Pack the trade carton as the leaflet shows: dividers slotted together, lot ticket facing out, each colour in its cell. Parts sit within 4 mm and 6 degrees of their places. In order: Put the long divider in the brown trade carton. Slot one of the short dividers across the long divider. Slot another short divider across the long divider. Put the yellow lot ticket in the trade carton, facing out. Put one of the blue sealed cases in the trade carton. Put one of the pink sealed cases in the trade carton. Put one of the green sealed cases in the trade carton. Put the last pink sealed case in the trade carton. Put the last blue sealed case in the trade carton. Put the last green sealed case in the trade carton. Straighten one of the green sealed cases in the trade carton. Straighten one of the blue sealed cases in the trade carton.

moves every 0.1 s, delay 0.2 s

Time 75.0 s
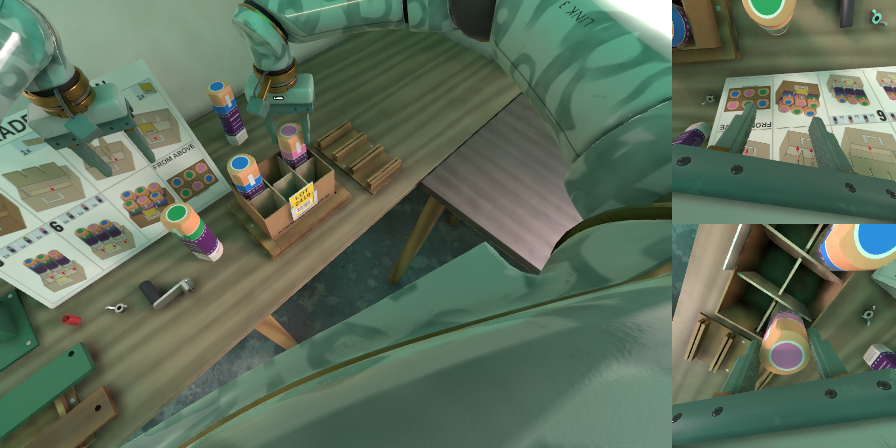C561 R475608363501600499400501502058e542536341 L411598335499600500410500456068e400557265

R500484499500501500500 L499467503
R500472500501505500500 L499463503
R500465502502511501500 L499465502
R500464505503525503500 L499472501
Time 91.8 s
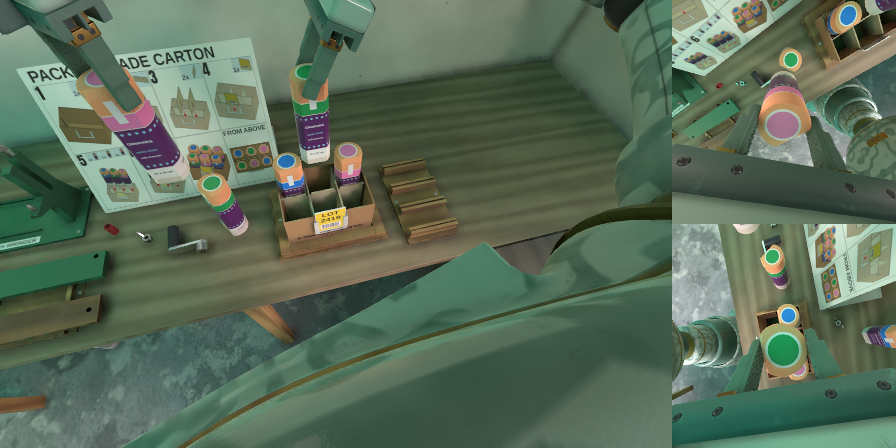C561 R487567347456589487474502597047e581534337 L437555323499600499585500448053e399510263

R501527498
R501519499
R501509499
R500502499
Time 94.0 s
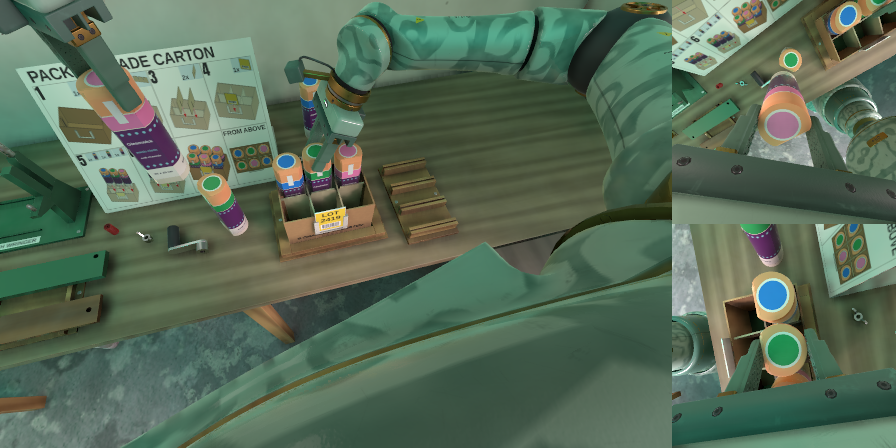C561 R488606348457589487475502597047e582551335 L437555323499600499585500448053e399510263

hold
R500499500500500500514 L508501500
R500498500 L516502501
R500493500 L526503503
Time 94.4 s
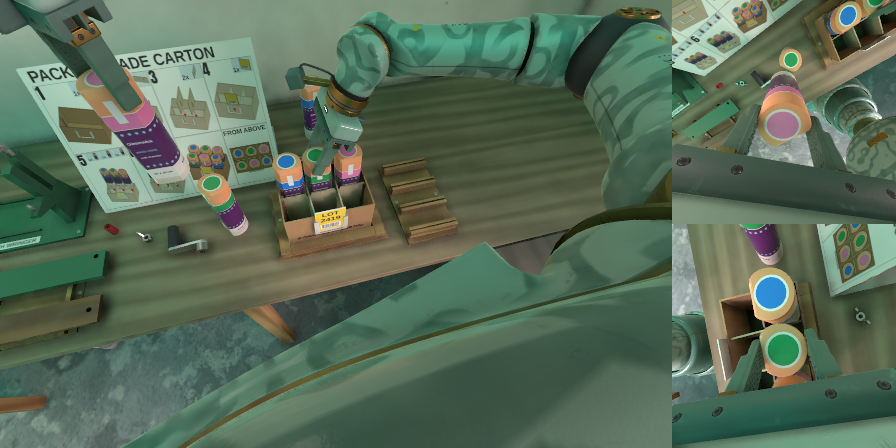C561 R488607348457589487475502597048e582551335 L437555323499600499585500448053e400510263

R500485500 L534504504
R501475501 L543507505
R501469506500502499500 L551508505500499499500
R504475524500507497500 L555508506
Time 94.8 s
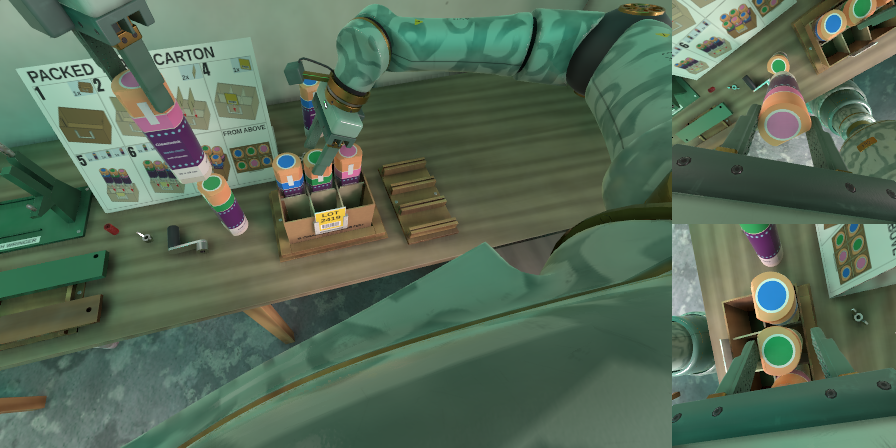C561 R488603348457589487475502597061e582548336 L450557325499600499585500448053e408509269

R506485544501511496500 L556508506
R507495558501514495500 L555509507
R508502563501516495500 L553508506501499499500
R508505563501517496500 L545507505
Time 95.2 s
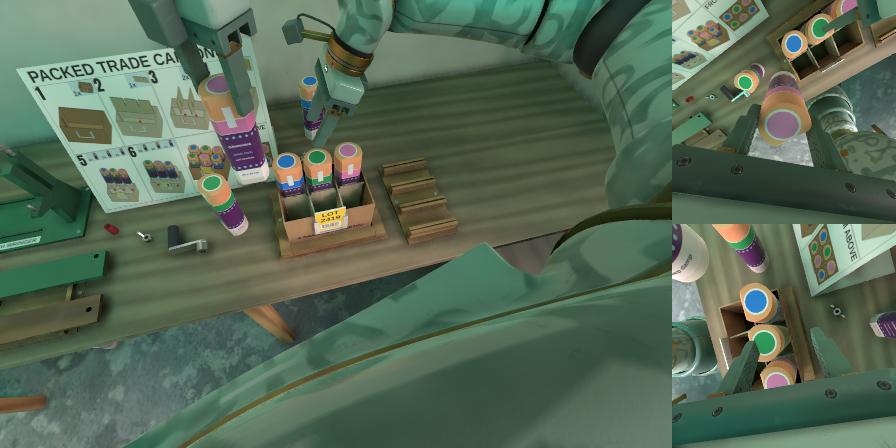C561 R489594361459591492486502599061e578544338 L473561328499600499586500449053e425510277

R508505560502517496500 L536505504
R507504553502515496500 L526504503
R506503544502512497500 L518502502
R504502533502509498500 L509501500
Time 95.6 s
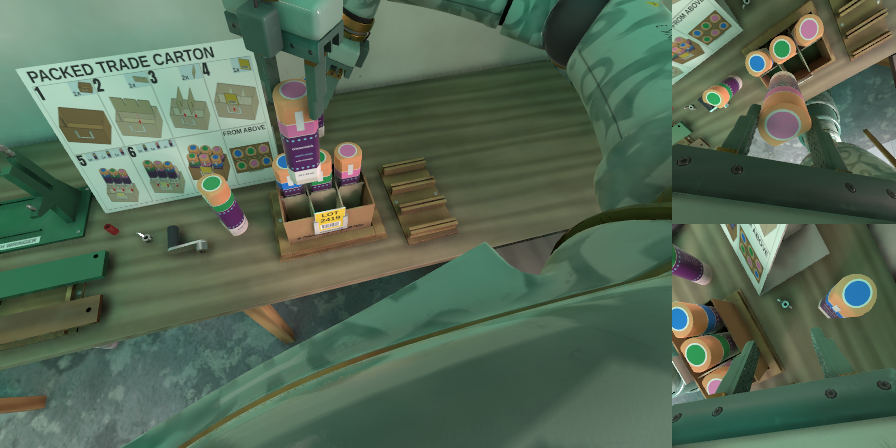C561 R493596387464593502510502599061e568543340 L491564330500600499586500450053e439512281

R503502522502506499500 L503500499
R501501511 L500499499
hold
hold
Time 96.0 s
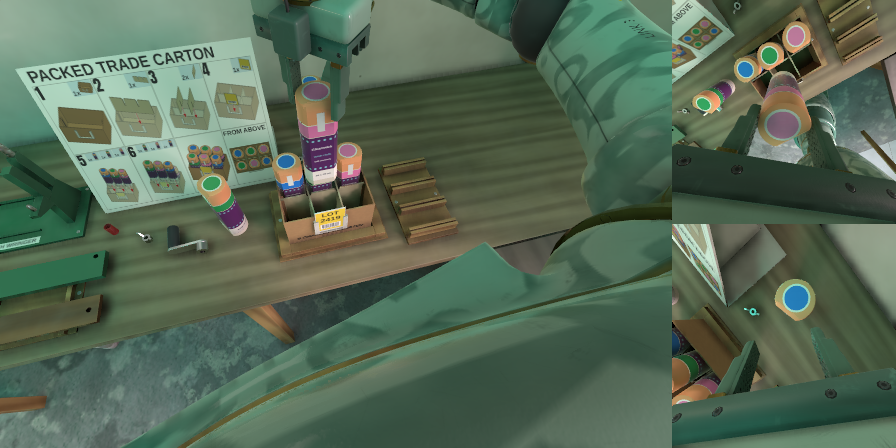C561 R495596400466594507522501598061e562543341 L494565330500600499586499450053e441513281

hold
L500505499
L501511499
L501516499
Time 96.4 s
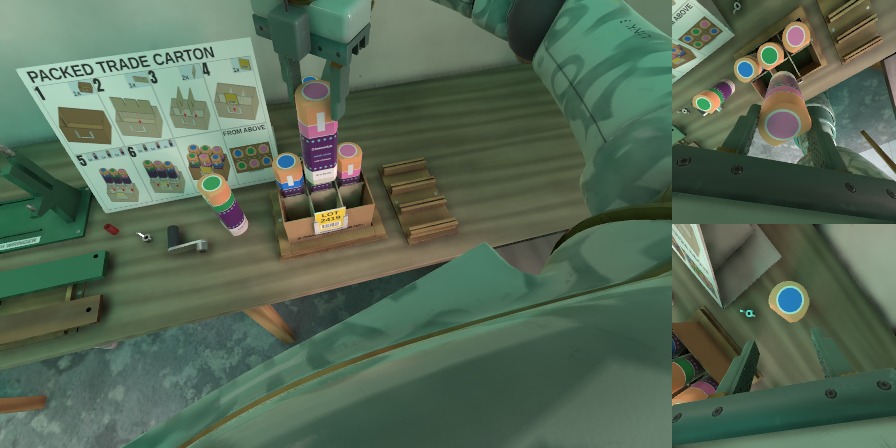C561 R495596400466594507522500598061e561543341 L494565330500600500586499450053e441513281

L500519499
L500525499
L500530499
L500527500
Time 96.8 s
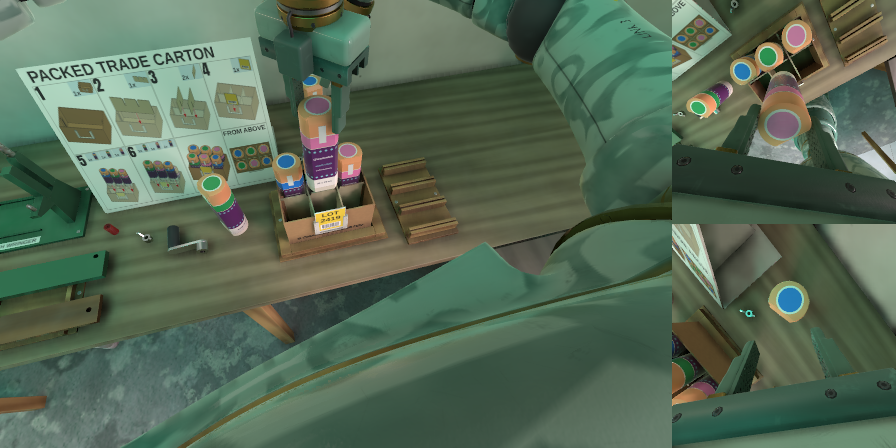C561 R495597400466594507522500598061e561543341 L495573330500600499586499450053e440518282

L500520500
L500510499
hold
hold
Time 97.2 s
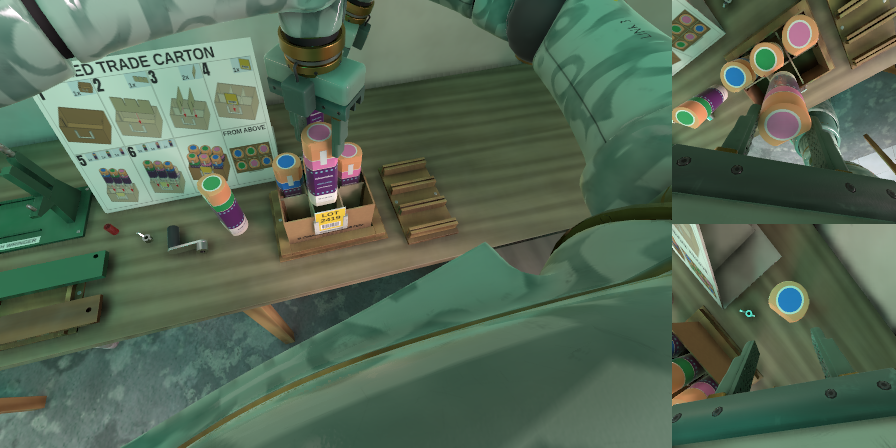C561 R495597400466594507522500598061e562543341 L495583330500600499586499450053e439523283

hold
L503502500
L506506500500501500500
L505511499
L502514499
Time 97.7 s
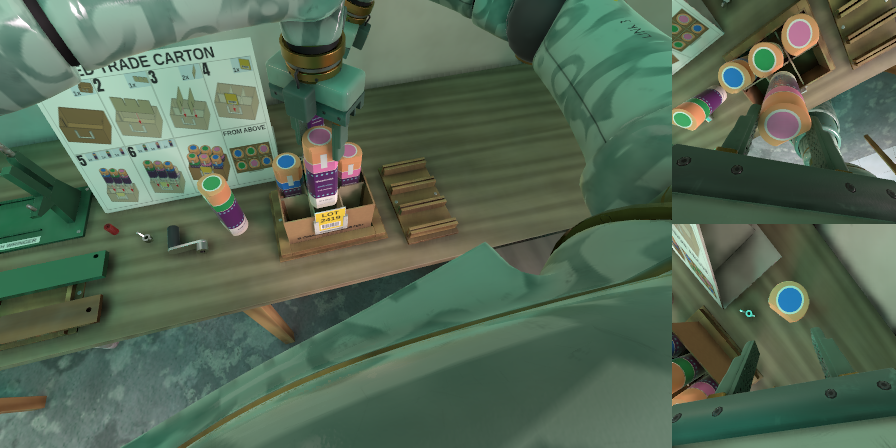C561 R495597400466594507522500598061e562543341 L495584330500600499586499449053e441524284

L500518499
L500521500
L500528500
L500534500
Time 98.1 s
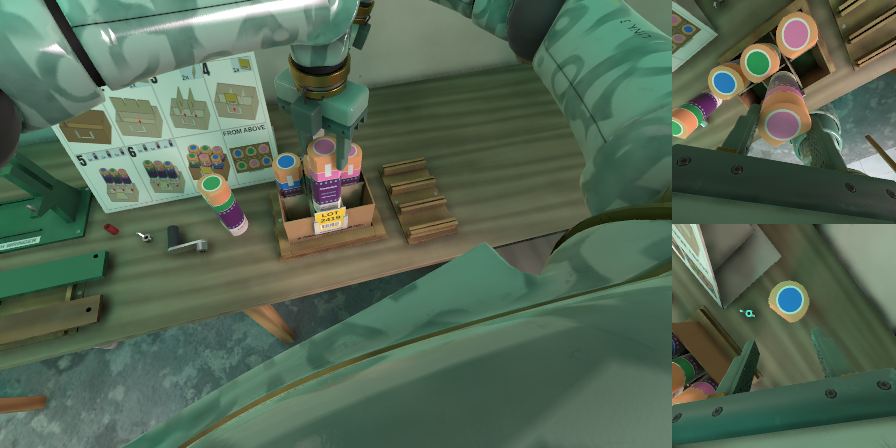C561 R495597400466594507522500598061e562543341 L496591330500600499586499449053e441529284

L500534500
L500529500
L500520500
L500513500
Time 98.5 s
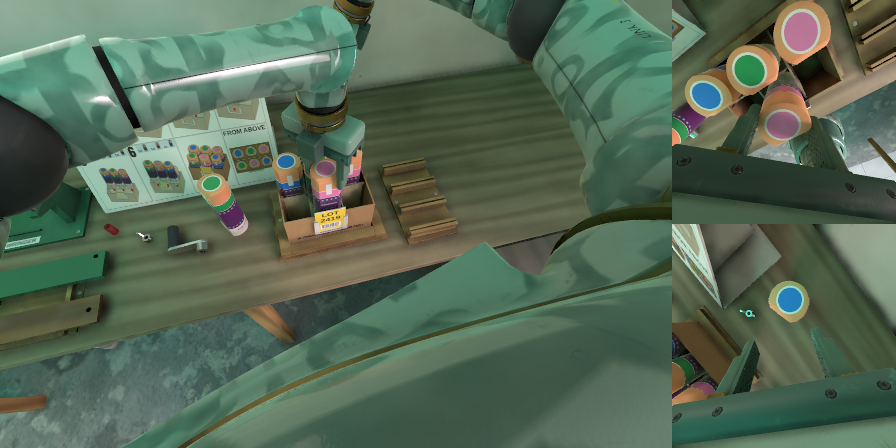C561 R495597400466594507522500598061e562543341 L496605331500600499586499449053e442538284

L500506499
hold
hold
hold
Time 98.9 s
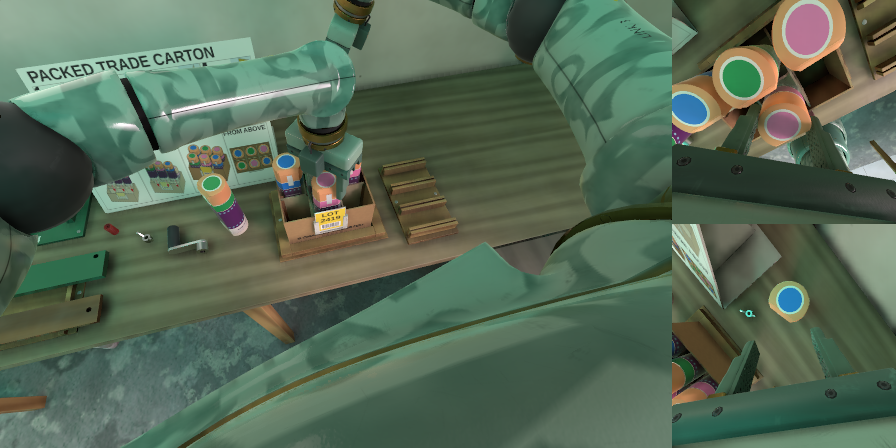C561 R495597400466594507522500598061e562543341 L496610331500600500586499449053e442540284

R493500502500500500507 L500500500499500500510
R485501504 L500498500499500500508
R476501507 L500493499500500500500
R472501509 L499485499
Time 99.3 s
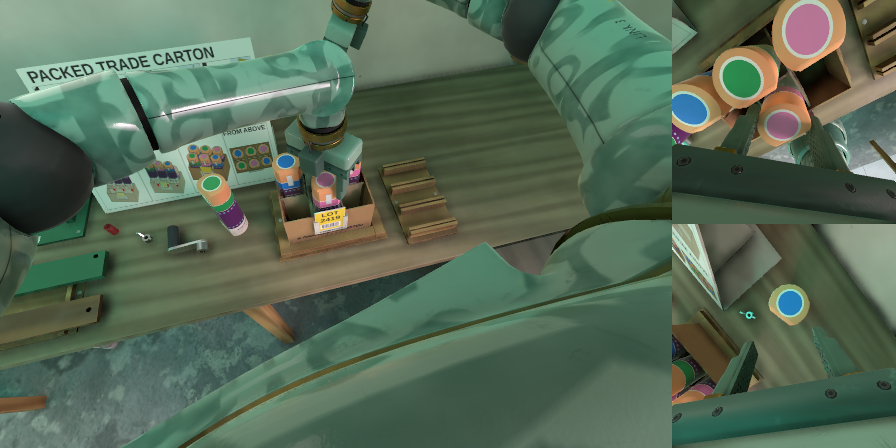C561 R492597401466594507522501598068e557543342 L496610331501600499586499449062e442541284

R475501507501501500500 L498474499500499500500
R482501505 L493468500500498500500
R491500503501500500500 L475474500500492500500
L455486499500485500500
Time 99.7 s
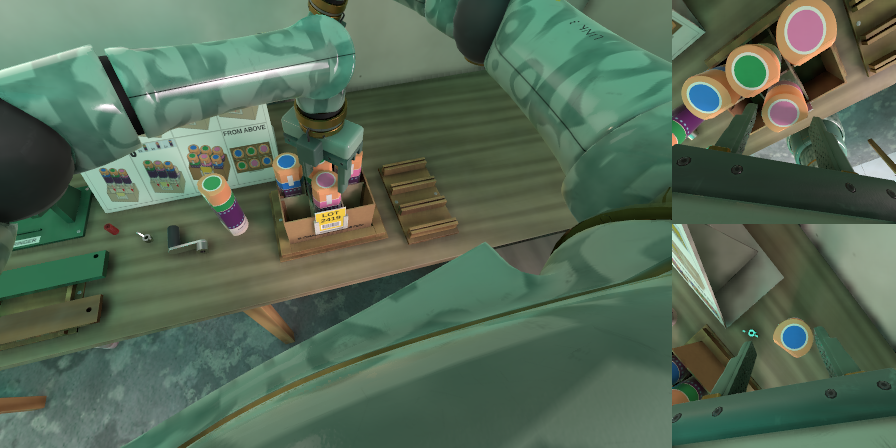C561 R482598404466594507523500597068e543543341 L495600331501600499587499450061e440534284

L441497498500481500500
L437503497500480501500
L438506497499480501500
L441506498499481500500
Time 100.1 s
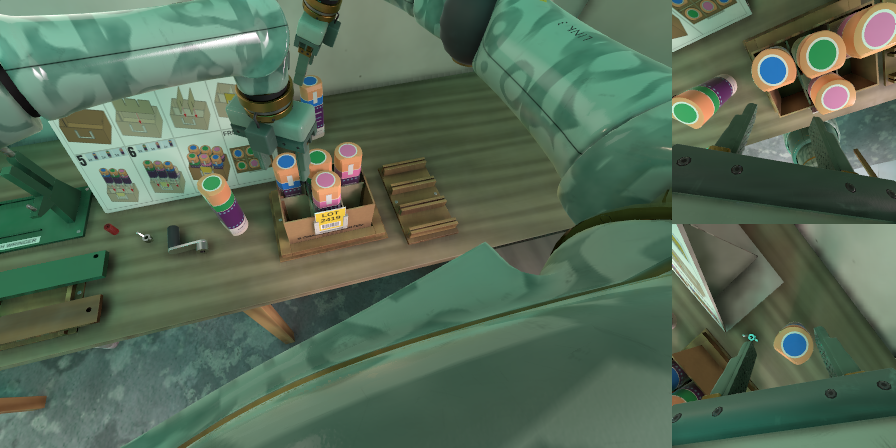C561 R481598404466594508522500598068e542543341 L472598330500600500596500474061e421530280

L447505498500483500500
L457504498500486501500
L469503499500490501500
L479502499500493501500
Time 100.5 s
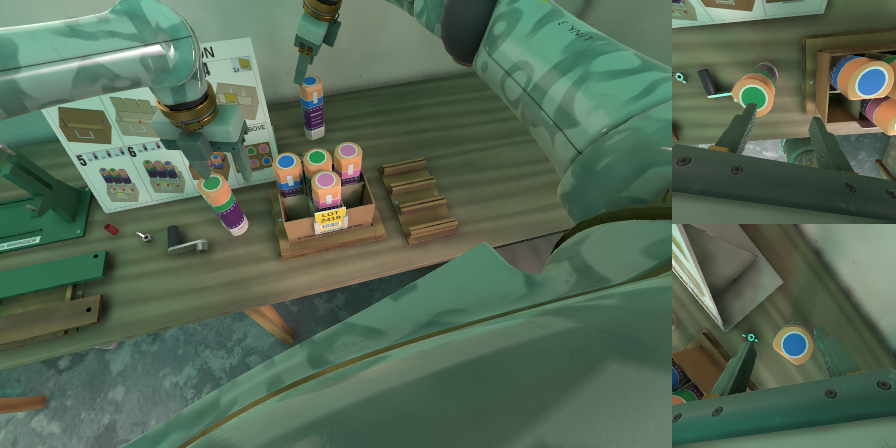C561 R481598404466594508522500598068e542543341 L450600330500600500600500499061e407530273

L489500499
L497499499500499500500
hold
L501500500
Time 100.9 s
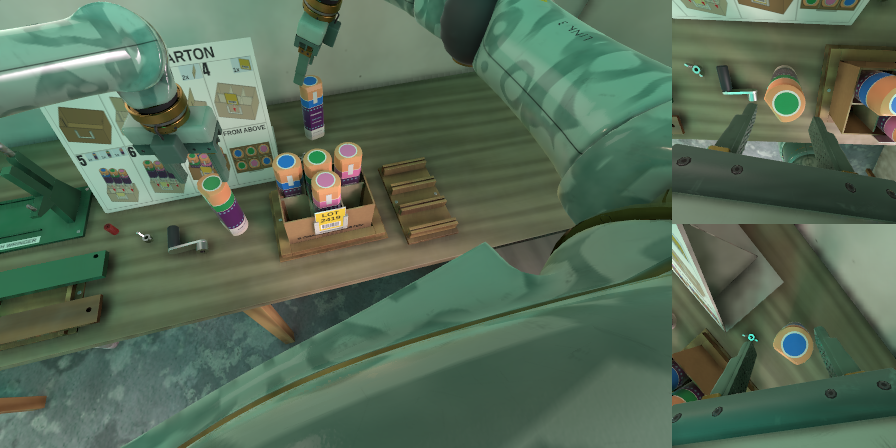C561 R481598404466594508522500598068e542543341 L444601329500600500600500505061e404530271

hold
R501500500 L500501500500500500507
R505504502500503500500 L500506501500501500500
R509510503500506500500 L500512503500502500500
R508518502500505500500 L500518503
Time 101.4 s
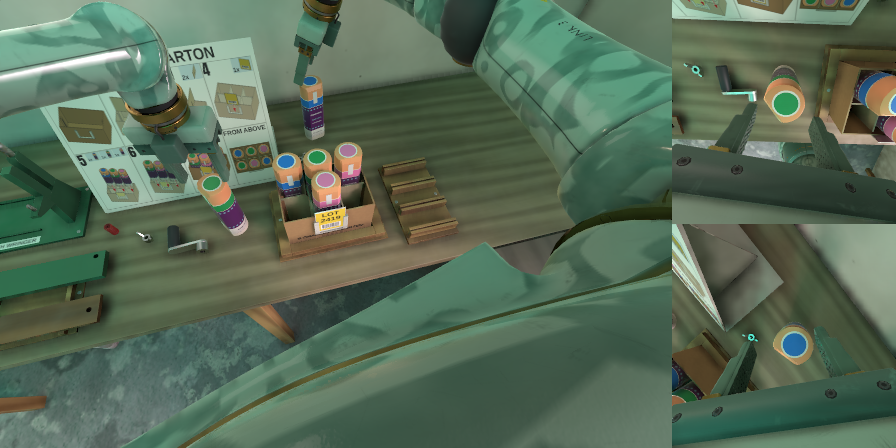C561 R481598405466594508523500597068e542543341 L444601330500600500600500505068e404531272

R505523501 L500522501
R502520500 L500520499
R500515500 L500515499
R500508499 L500507499
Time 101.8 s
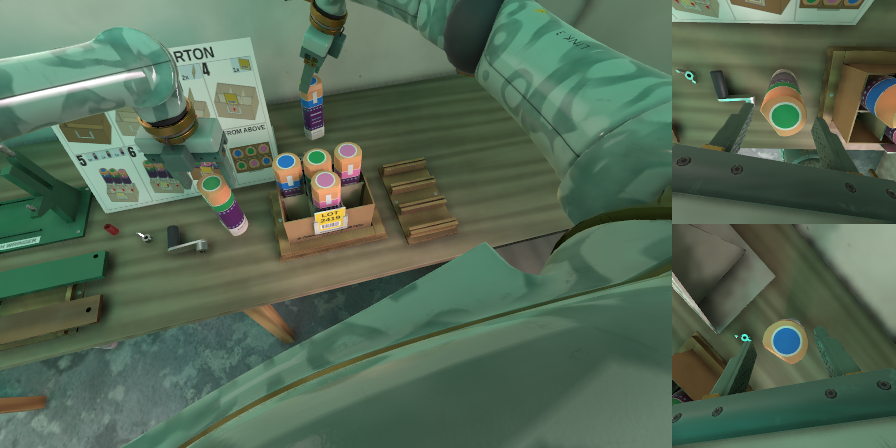C561 R484606406467594510528500596068e543548340 L444609331500600499600500503068e405537272

hold
hold
hold
R500499500500500500481 L500500500500500500481
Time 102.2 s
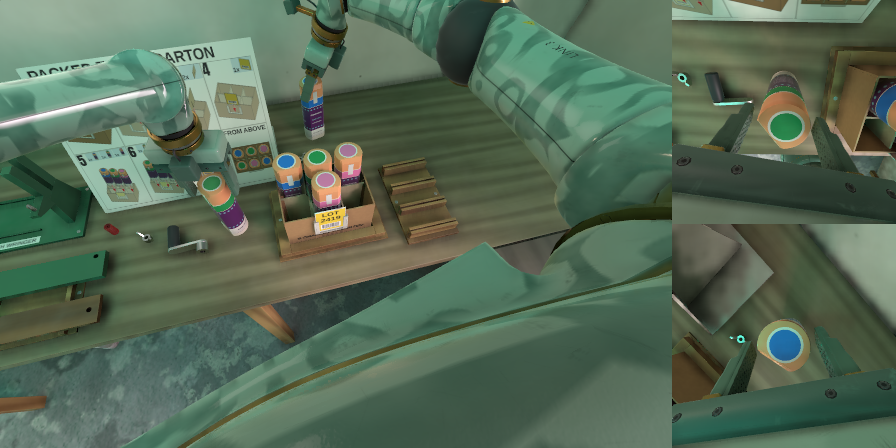C561 R484609406467594510528500596068e542549340 L444612331500600500600500503068e405538272

hold
hold
hold
R500498500 L500498499
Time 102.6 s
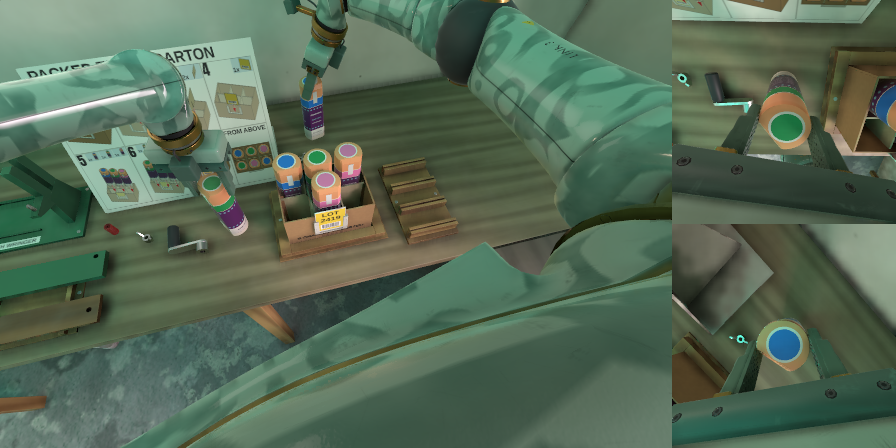C561 R484609406467594509528500596053e542549340 L444612331500600499600500503053e405538272

R500492500 L500491499
R500484499 L500482500
R501474499 L501471499
R501467497500501500500 L505462497e500473499
R506461488500504499500 L514454494
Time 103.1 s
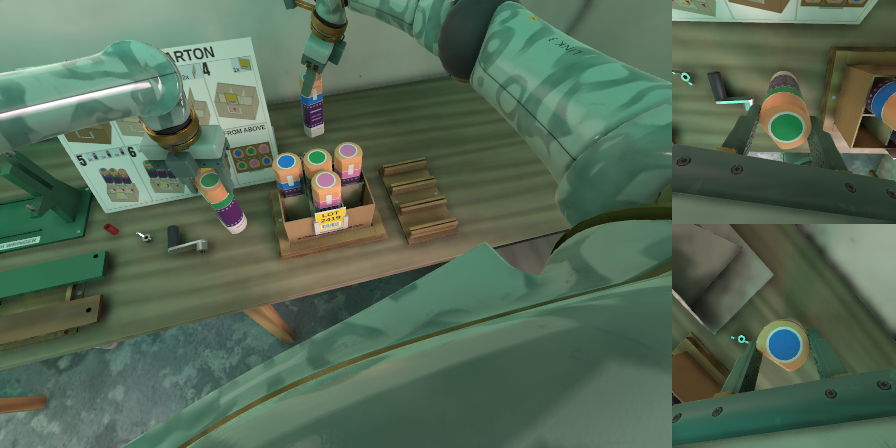C561 R484605406467594510528500596053e544546341 L444607331500600499600500503053e405534272

R512460477500508499500 L525452489
R518464468500511500500 L535453485500499500500
R520470463500512500500 L541455484500495500500
R518477466499511500500 L544459488499482500500
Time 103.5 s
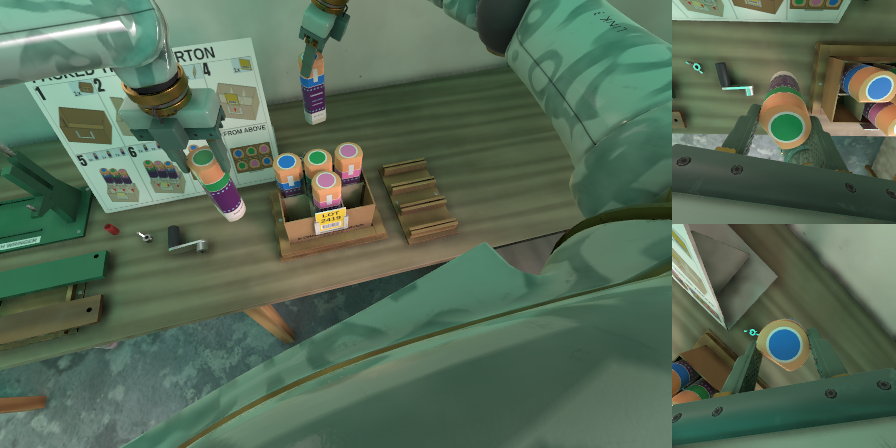C561 R487589400469594513536499593053e560538342 L451589328500600500600500504053e407520272

R515481472499510500500 L545464494499468500500
R511486480499507500500 L541471500500460500500
R507490486500505500500 L535478504500457500500
R503495492 L527485505500460499500e530485503
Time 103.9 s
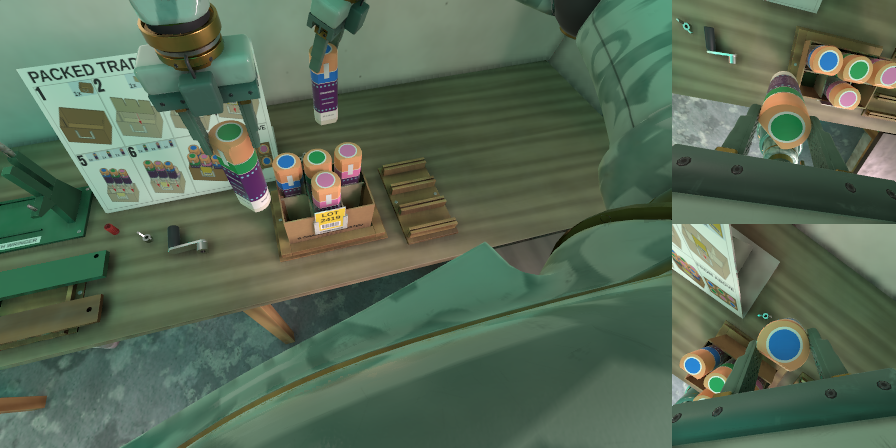C561 R494580387471594518550499587053e574534340 L469572324500600499593501536053e421504274

L520490505500466499500e518498504
L513493505500475500500e509505504
L509495503500483500500e507507506
L505497501500491500500
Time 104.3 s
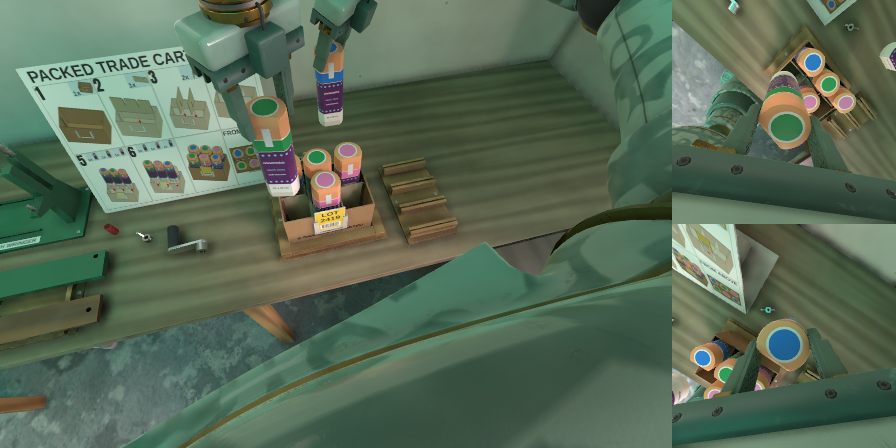C561 R495578384471594518553499585053e575534339 L480566326501600499561501580053e431501275

hold
hold
hold
hold
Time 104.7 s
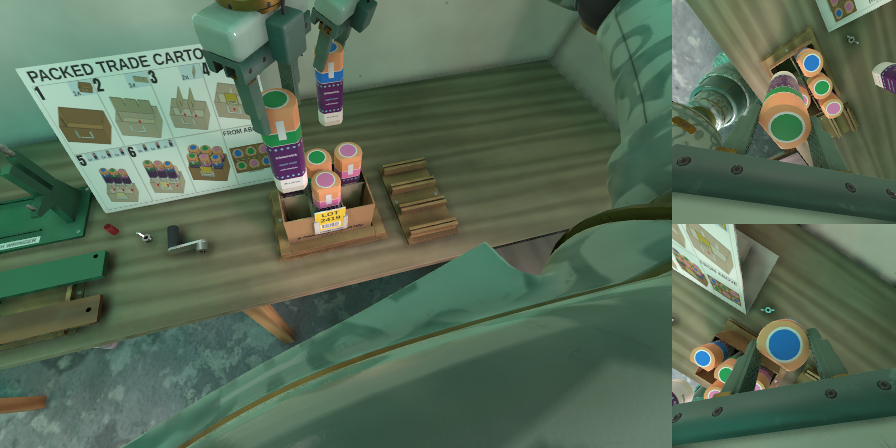C561 R495578384471594518553499585053e575534339 L482565327501600499551501586053e431502276

L500506499501500500500
L499512499
L499516500
L500519500
L500526499
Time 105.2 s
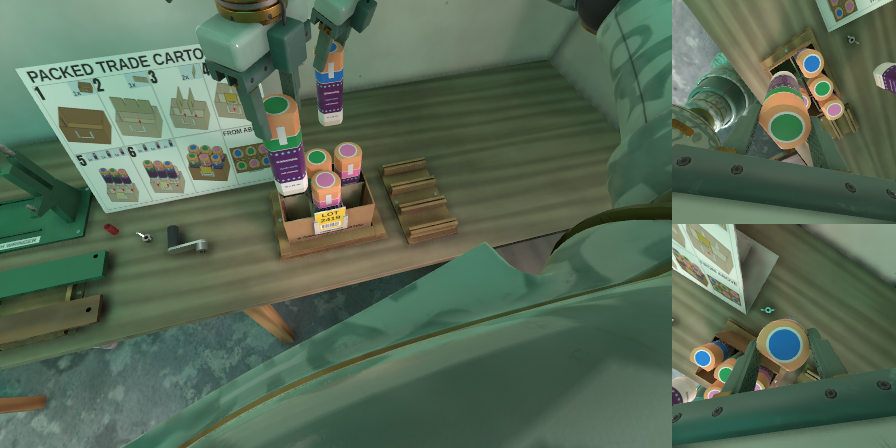C561 R495578384471594518553499585053e575534339 L482569327501600499551500586053e430504276

L500530499
L500527499
L501519499
L500509499
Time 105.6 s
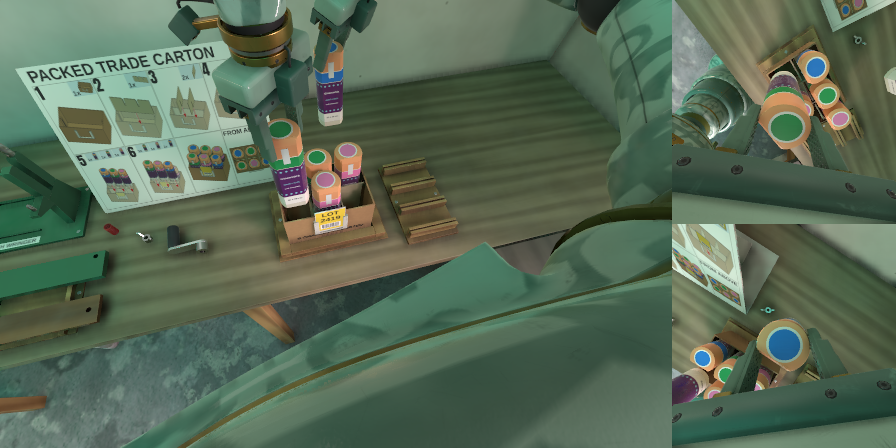C561 R495578384471594518553499585053e575534339 L482580327501600499551500586053e430510279

L500503499
hold
hold
L500500500
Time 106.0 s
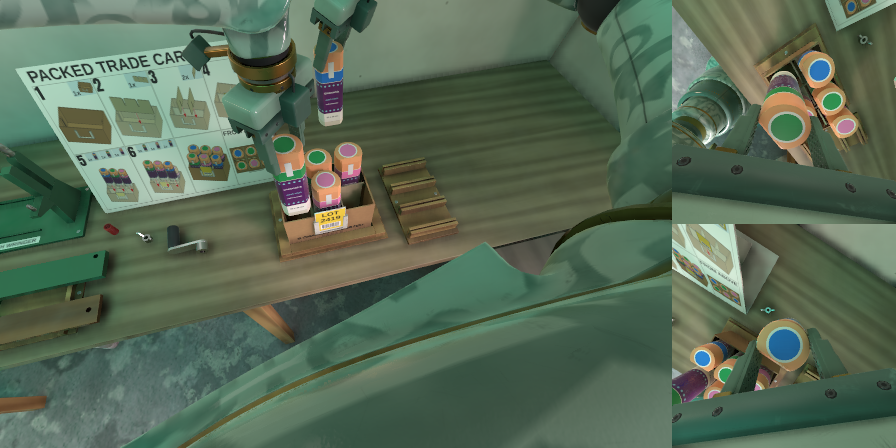C561 R495578384471594519553499585053e575534339 L482584327501600499551500586053e430512279

L500503501
L500508501
L500513500
L500517500
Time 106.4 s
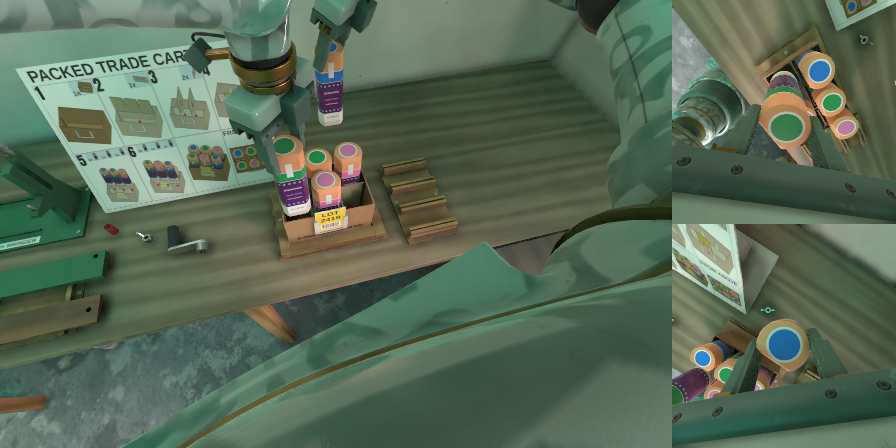C561 R495578384471594519553499585053e575534339 L482586327501600499551500586053e430513280

L500522499
L500529500
L500534500
L500533500
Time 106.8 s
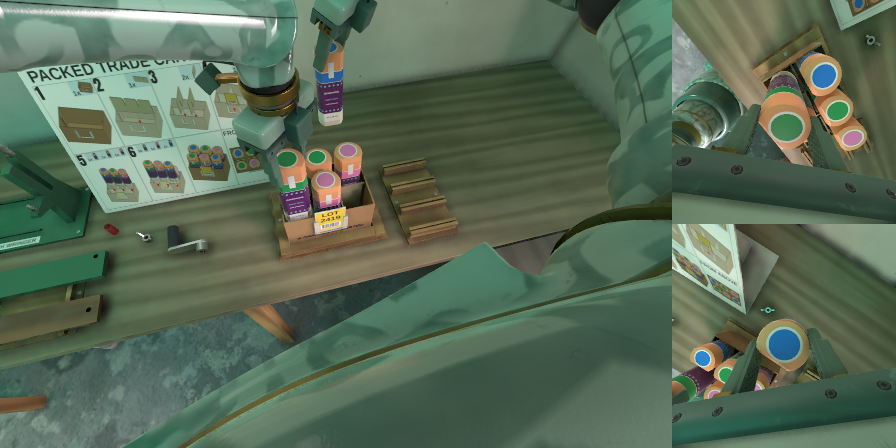C561 R495578384471594519553499585053e575534339 L482596327501600499551500586053e430519281

L500529500
L500521500
L500513500
L500505500
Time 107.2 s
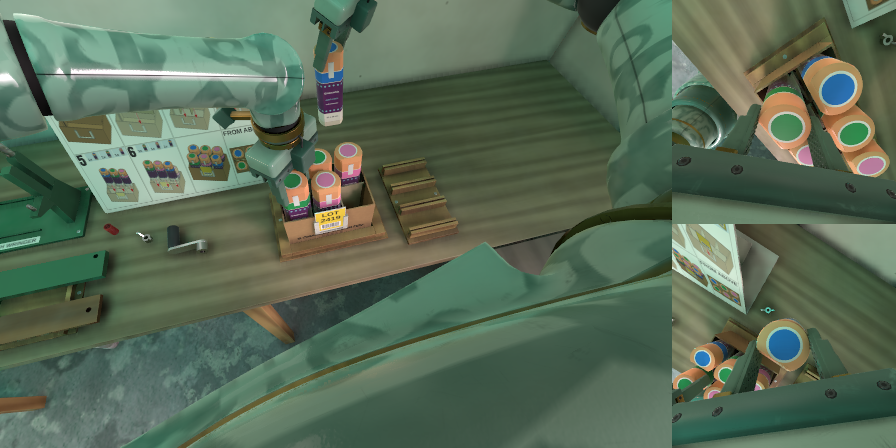C561 R495578384471594518553499585053e575534339 L482609327501600499551500586053e431527283

L500501499
hold
hold
L500499500500500500510
L500499500500500500508
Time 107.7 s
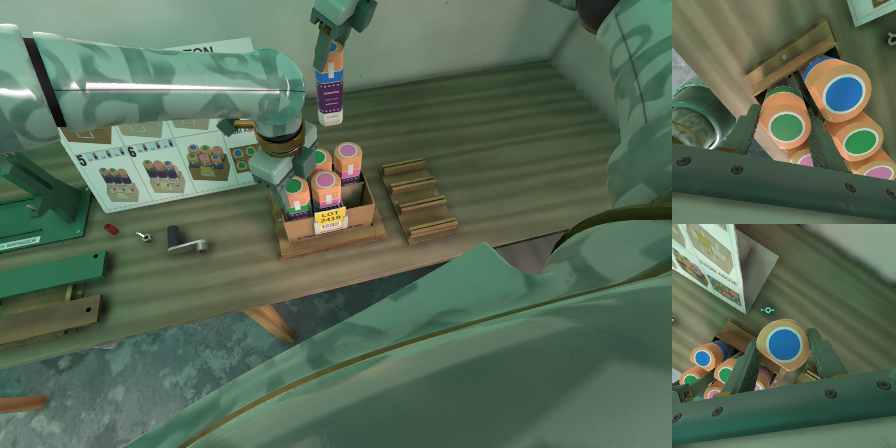C561 R495578384471594518553499585053e575534339 L482610328501600499551500586053e431528283

L500499499
hold
L500498499
L500494500
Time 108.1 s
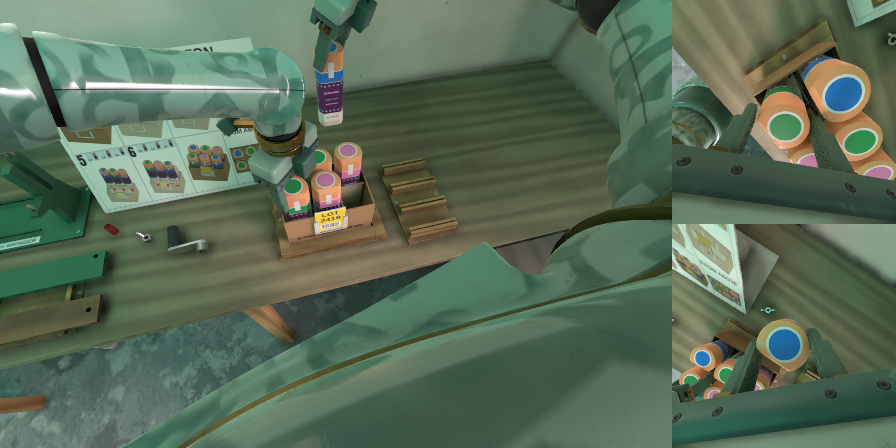C561 R495578384471594518553499585053e575534339 L482610328501600499551500586061e431528283

R500498499 L500487500
R500491499 L500479499
R500483499 L497472499
R501473498 L485470497
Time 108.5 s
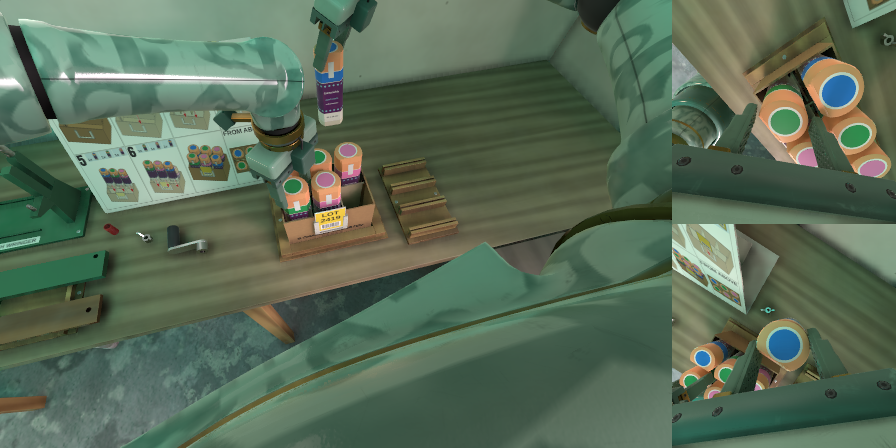C561 R495576384471594519553499585053e575533339 L482605328501600499551500586061e431525282

R502467493 L471473496
R505472475499500500500 L458482495
R510481456 L453490494
R514490446499499499500 L458495494500500501500
